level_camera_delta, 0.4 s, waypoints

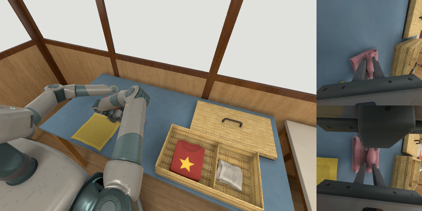R -187 841 602, 65 76 -3, 72 -63 -30, 24. L -164 840 672, 55 75 -37, 75 -64 -18, 24. Base. Camera 1658, 1 72 69, 100 -1 0

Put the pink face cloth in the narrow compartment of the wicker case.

R502494500500500500512 L502495499500500500512 B500500500
